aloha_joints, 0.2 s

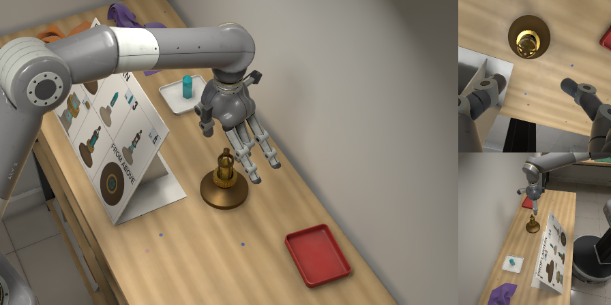R joints -13 33 -22 80 -11 82 53, 674 -19 221, -1 0 -100, 6 -100 0, 75, tips 0 -51 176, 30 125 157, 0 47 178, -30 125 157. Torso joints 766. Camera -29 -766 1414, 44 46 -77, 75 -66 4
[-0.228, 0.582, -0.383, 1.404, -0.188, 1.429, 0.920, 0.49, 0.000, -0.051, 0.176, 0.030, 0.125, 0.157, 0.000, 0.047, 0.178, -0.030, 0.125, 0.157, 0.766]

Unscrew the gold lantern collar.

[-0.282, 0.632, -0.436, 1.351, -0.143, 1.442, 1.191, 0.49, 0.000, -0.050, 0.176, 0.030, 0.125, 0.157, 0.000, 0.048, 0.178, -0.030, 0.125, 0.157, 0.766]
